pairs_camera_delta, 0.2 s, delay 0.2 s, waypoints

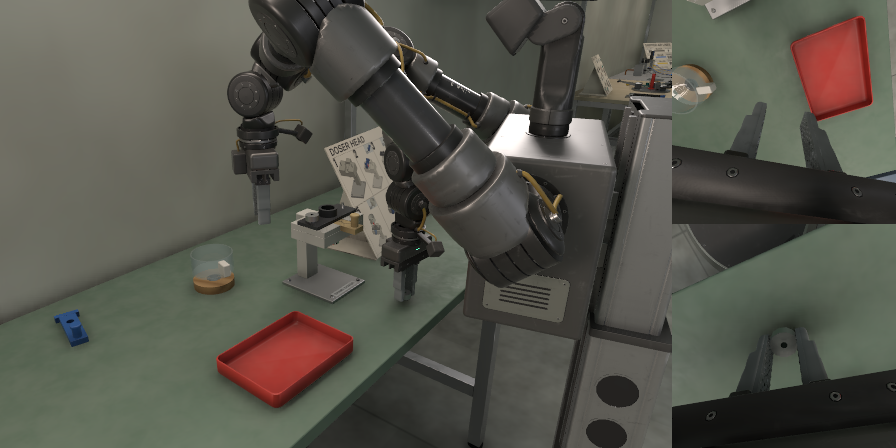R 145 143 1098, 0 93 37, -71 26 -65, 25. L -131 -20 922, -1 93 37, 30 36 -88, 37. Camera 570, 0 -93 -38

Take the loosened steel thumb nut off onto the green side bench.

R: position x=+0 y=+6 z=+2 grip=-9 | L: position x=+0 y=+0 z=+0 rotation rx=+0.3 ry=-0.7 rz=-0.2
